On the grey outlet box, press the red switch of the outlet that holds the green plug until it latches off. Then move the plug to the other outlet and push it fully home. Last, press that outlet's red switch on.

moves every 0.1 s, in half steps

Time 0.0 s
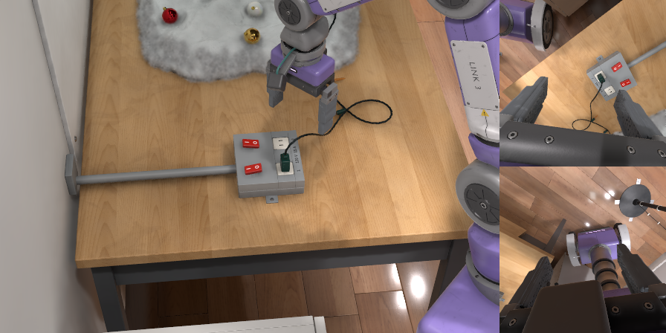C547 R670739500500600500575500434094e672655429 L518745504500600500424500566094e563645462

L500500500500500500487
L495510507500506500500
L489526515500514500467
L483542526500522500500
L480552533500528500460
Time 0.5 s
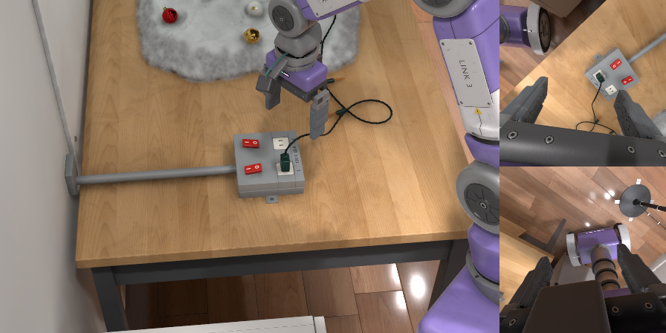C547 R670739500500600500575500434094e673655429 L515752508500600500433500574094e560647466

L476558538500530500460
L476560538500532500460
L476562538500534500460
L476566538502534501460
L476572538502534501460
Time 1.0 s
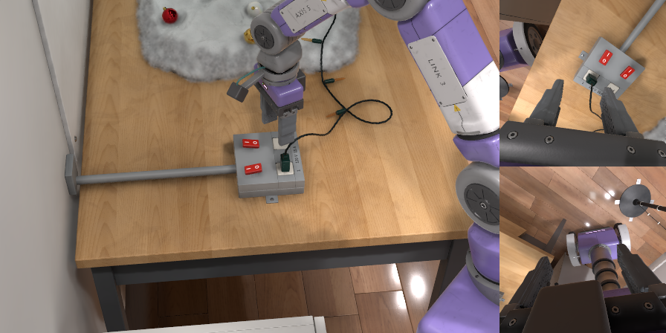C547 R670739500500600500575500434094e673655429 L508769519500600500459500591046e549658479

L474580537502536501460
L476586533500536500462
L480592527500536500500
L487582521502530501500
L493562512501520503500
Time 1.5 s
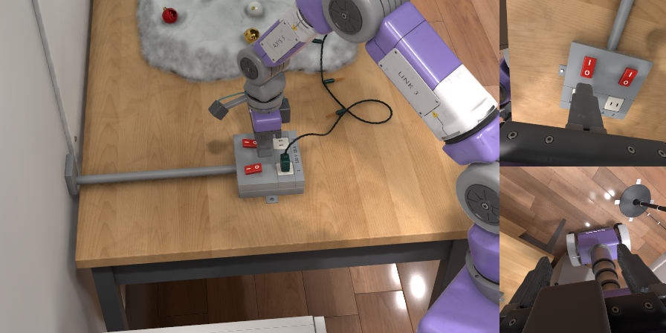C547 R670739500500600500575500434094e673655429 L503792526501600500489500599000e538676490

L497534507501512503500
L498512504
hold
L500500500
hold
L502502505500496500500
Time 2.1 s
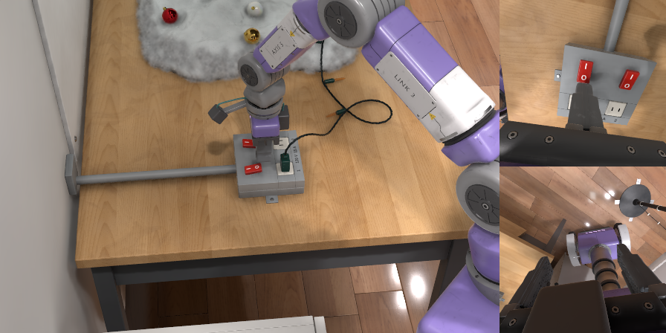C547 R670739500500600500575500434094e672655429 L503795527500600500493500600000e537679491

L508506512500490500500
L512514518500486500500
L513522521500484500500
L511524515500488500500
L504520506
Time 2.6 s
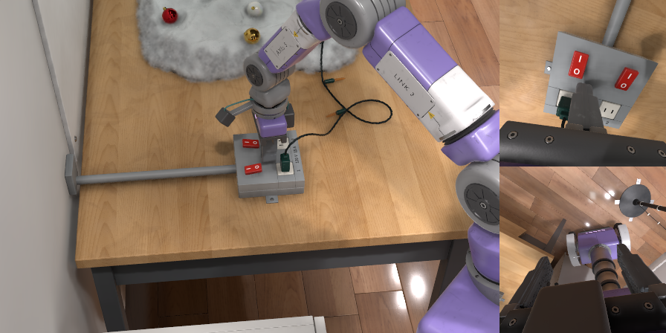C547 R670739500500600500575500434094e672655429 L506799531500600500482500598000e538683495

L501516503500498500500
L500516500
L500512500
hold
hold
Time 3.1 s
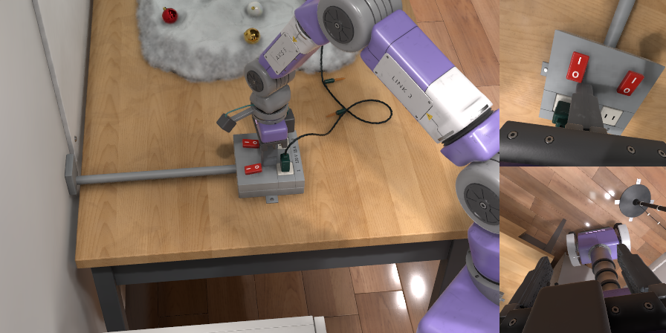C547 R670739500500600500575500434094e673655429 L506802531500600500481500598000e537685496

L500504500
L500506500
hold
hold
L500510500
L500512500
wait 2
L500516500
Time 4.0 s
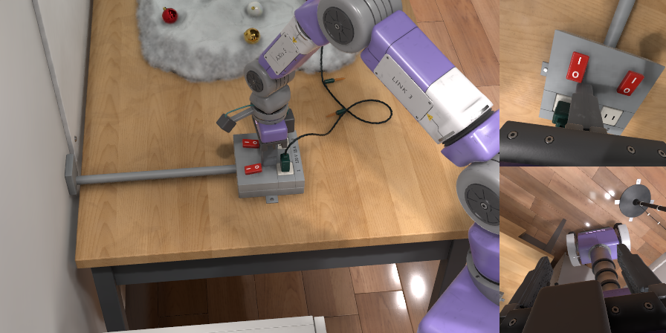C547 R670739499500600500575500434094e673655429 L506802531500600500481500598000e537686496

L500518500
hold
hold
L500502500
L499484497500502500500
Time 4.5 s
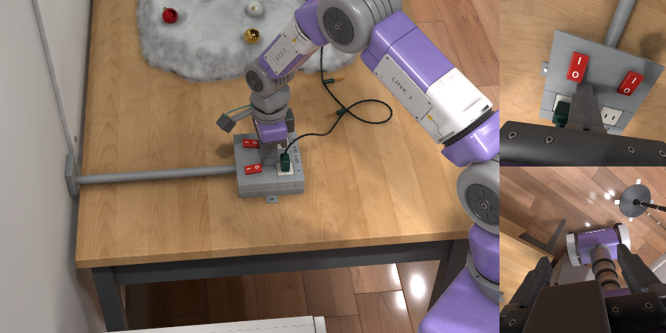C547 R670739500500600500575500434094e673655429 L506802531500600500481500598000e537686496

L495470487500510500500
L490468477500518500500
L492492477500516500500
L494516489500510500500
L498526495500506500500
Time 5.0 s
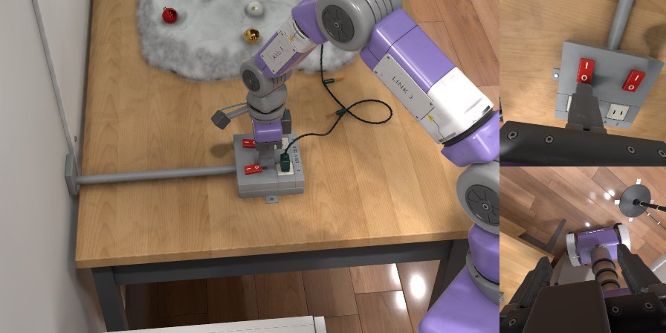C547 R670739500500600500575500434094e673655429 L504799527500600500492500600000e536682492

L499522497
hold
L498508499
hold
hold
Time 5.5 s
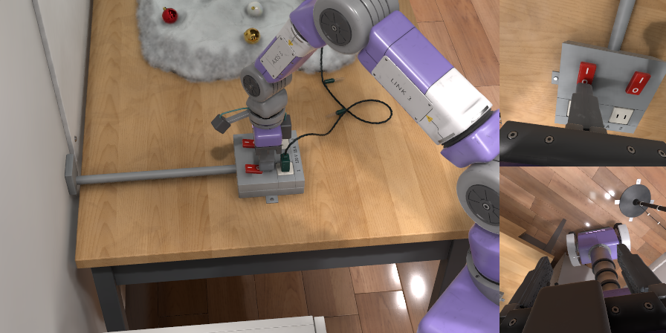C547 R670739500500600500575500434094e672655429 L504801527500600500493500600000e535683493

L498500499500500500536
L498492499
L502486501
L506484500500498500539
hold
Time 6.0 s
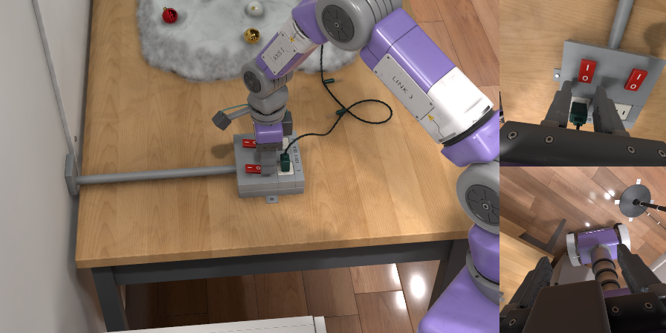C547 R670739500500600500575500434094e672655429 L505799527500600500493500600032e536681492

hold
hold
L502500501
L511502500
L521504502
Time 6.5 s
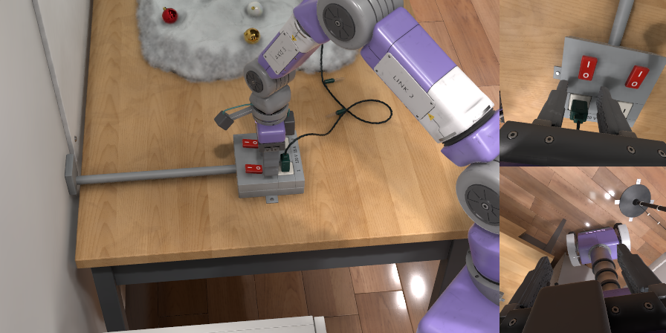C547 R670739500500600500575500434094e672655429 L506799527500600500493500600042e536681492

L530506501
L534508501
L531510504
L523508503
L513506501
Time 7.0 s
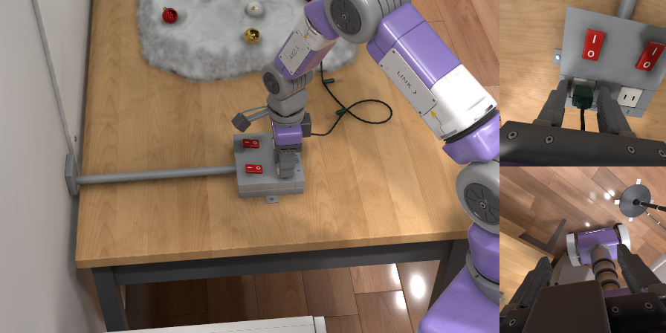C547 R670739500500600500575500434094e672655429 L514801527500600500493500600042e539680494

hold
hold
L500500500500500500460
L500500500500500500460
L500500500500500500460
hold
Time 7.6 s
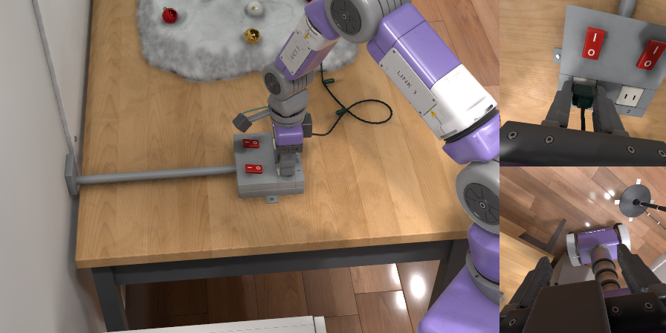C547 R670739500500600500575500434094e672655429 L514801527500600500493500600025e539680494

L500500500500500500469
hold
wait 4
L500486500
L500474500
L500458500
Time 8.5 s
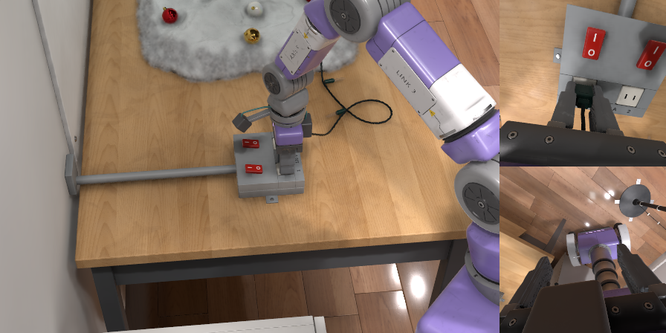C547 R670739500500600500575500434094e672655429 L514801527500600500493500600023e540679494

L500446504
L499452523
L499480545
L495494565
L496500568
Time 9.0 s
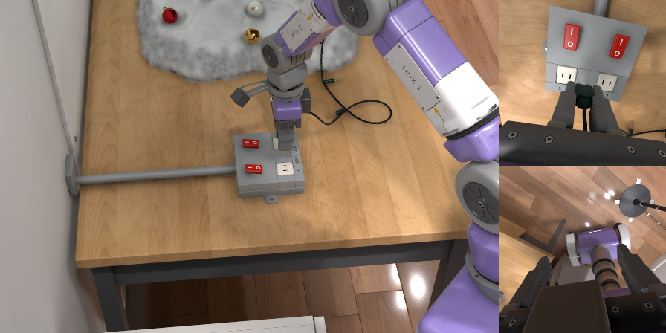C547 R670739500500600500575500434094e672655429 L513792536500600500493500600023e542678495

L498508553
L498520536
L499524519
L498522504
L499516497
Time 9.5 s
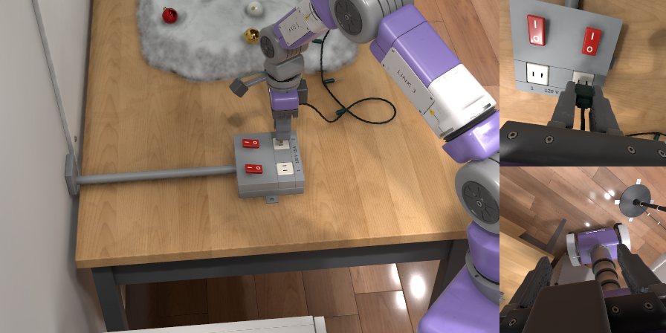C547 R670739500500600500575500434094e672655429 L513796545500600500493500600023e542685500

L500512500
hold
hold
hold
L500502504
hold
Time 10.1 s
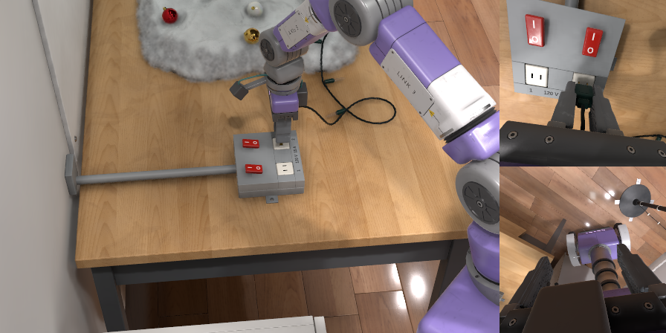C547 R670739500500600500575500434094e673655429 L513797545500600500493500600023e542686500

L500502504
L500500506
hold
L500500504
L499502502
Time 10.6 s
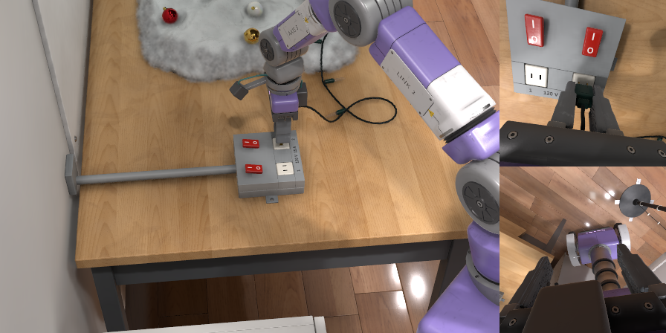C547 R670739500500600500575500434094e672655429 L513798545500600499493501600023e542687500

hold
hold
hold
L500508500
L500516500
L500524500
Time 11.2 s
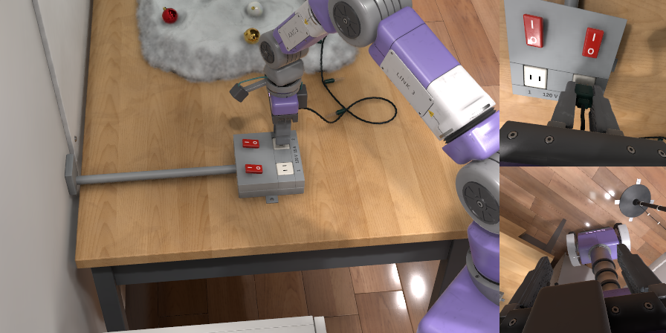C547 R670739500500600500575500434094e672655429 L513799545500600500493500600023e541687500

L500532500
L500532500
L500538500
L500538500
L500530500
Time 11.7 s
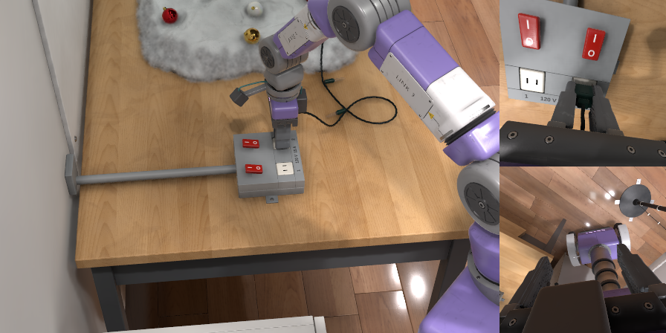C547 R670739499500600500575500434094e673655429 L512801545500600500493500600023e541689501

L500518500
L500506500
L500500500
L500496500
hold
hold
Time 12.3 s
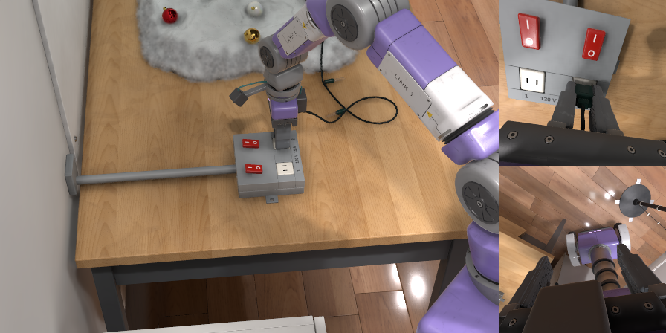C547 R670739500500600500575500434094e672655429 L512801545500600500493500600023e541689501

L500500500
hold
hold
hold
L500500500500500500514
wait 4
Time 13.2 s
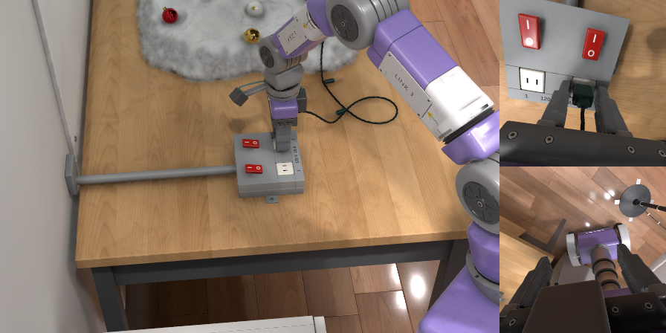C547 R670739500500600500575500434094e672655429 L512801545500600500493500600037e541689501

hold
hold
hold
L489492500
L475484498
L460480497
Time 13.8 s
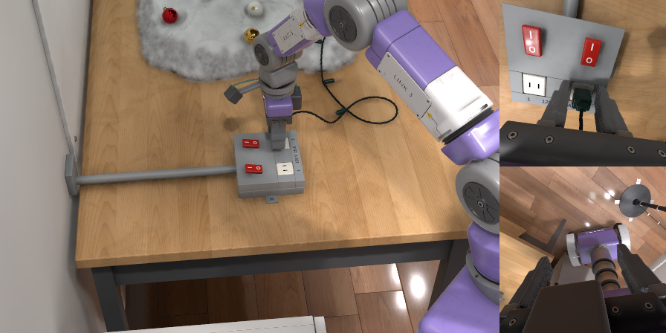C547 R670739500500600500575500434094e672655429 L509799545500600500493500600037e540688500

L450482497500500500463
L443488496
L439492497
L443502496
L454512496
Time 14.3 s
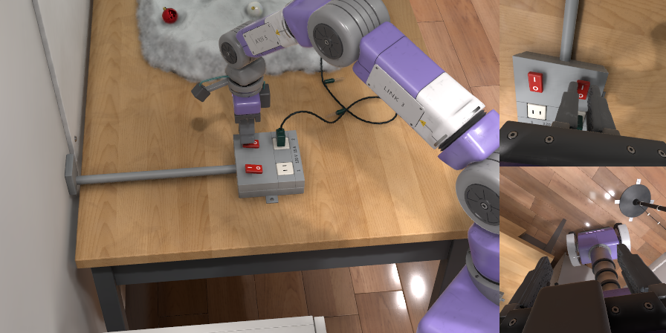C547 R670739500500600500575500434094e673655429 L494797543500600500493500600010e534694498

L475518498
L491520501
L500520500
L500518500
hold
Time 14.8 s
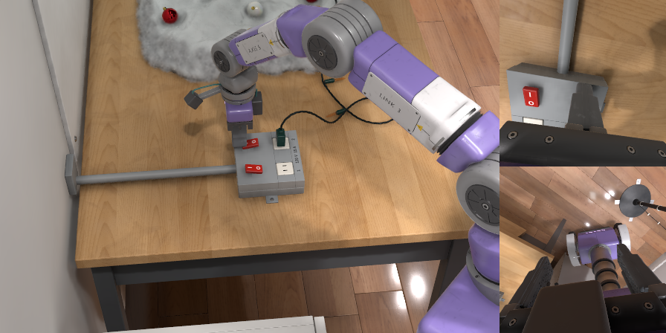C547 R670739500500600500575500434094e672655429 L491801543500600500493500600000e532699498

hold
hold
L502492501500500500540
L504472500500500500540
L505438498500500500540
L510414491500500500540
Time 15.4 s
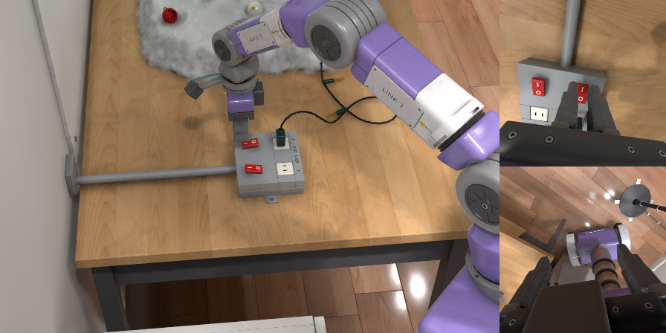C547 R670739500500600500575500434094e672655429 L492794543500600500493500600017e533694497

L515406485500500500540
L516414481500500500540
L516434483500500500540
L512454487500500500533
L504476495
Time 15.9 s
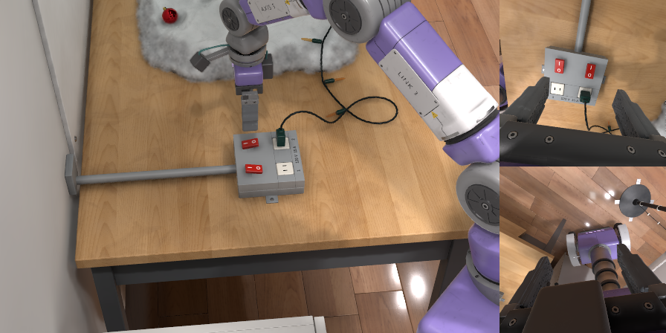C547 R670739500500600500575500434094e672655429 L496773539500600501493499600094e538677490

hold
hold
hold
hold
hold
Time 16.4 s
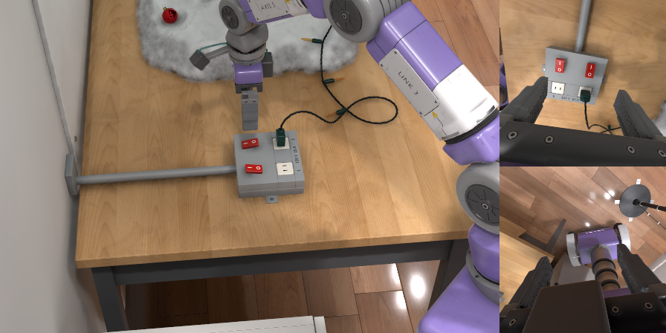C547 R670739500500600500575500434094e672655429 L496773539500600500493500600094e538676490

hold
hold
hold
hold
hold
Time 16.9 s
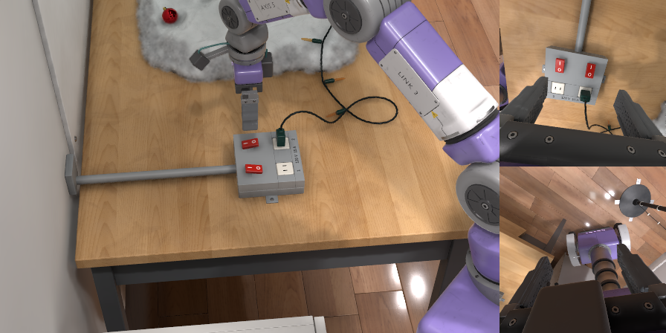C547 R670739500500600500575500434094e672655429 L496773539500600500493500600094e538676490

done
